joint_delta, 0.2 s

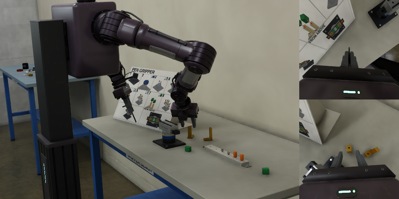R joints 65 40 -105 104 -23 -31 -92, 474 -30 72, 42 39 -82, 67 -74 0, 42. L joints 84 84 -125 133 -35 -25 -100, 321 235 110, 25 -23 -94, -65 -76 1, 5. Torso joints 829. Base. Camera -551 -1636 621, 45 86 -22, 88 -47 -5

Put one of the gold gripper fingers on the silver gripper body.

R485471495452525519480500 L500500500500500500500496 B500500500
